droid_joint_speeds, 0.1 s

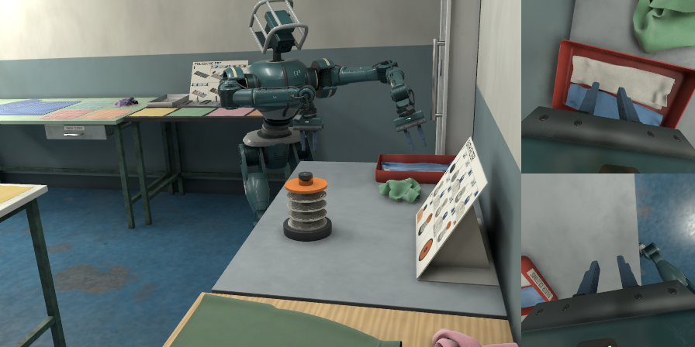R joints 93 15 -90 80 93 -91 95, 499 -28 131, -1 0 -100, -50 -86 0, 33. L joints 100 40 -110 65 84 -66 -3, 657 352 127, 38 17 -91, -45 -83 -34, 33. Torso joints 323. Base. Camera 2468 -714 712, -92 23 -31, 26 96 -6

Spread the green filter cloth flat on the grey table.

[0.00, 0.01, 0.00, 0.00, 0.00, 0.00, -0.01, 0.70, -0.01, -0.02, 0.06, 0.03, 0.03, -0.01, 0.01, 0.70, 0.000, 0.000, 0.000, 0.00]
